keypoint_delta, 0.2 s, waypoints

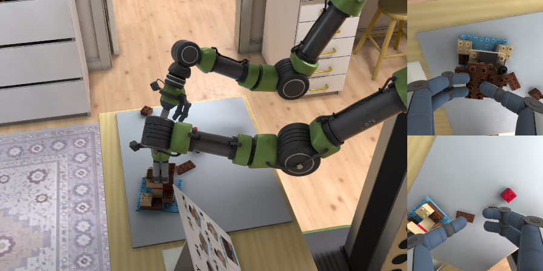R -91 1071 1194, 0 100 0, 56 0 83, 24, tips 0 -21 130, 12 19 131, -12 20 131. L -115 1081 993, -3 100 0, 4 0 100, 15, tips 0 16 127, 12 -16 130, -12 -17 130. Base. Camera 1200, 0 68 73, 100 0 0

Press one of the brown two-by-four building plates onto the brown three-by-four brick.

R498501500501499499501499499t500500500i500500500m500500500 L499507494503499493504501523t500488495i500512496m500512496 B500500500
